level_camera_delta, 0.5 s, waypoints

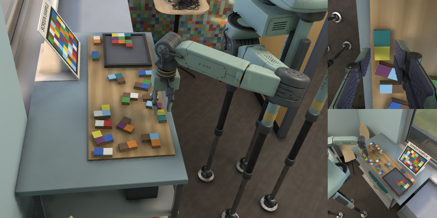R 65 821 933, -1 100 1, -98 0 -18, 37. Base. Camera 879, 6 66 75, 100 -9 0

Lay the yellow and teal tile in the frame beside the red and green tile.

R502504496500500500500 B500500500
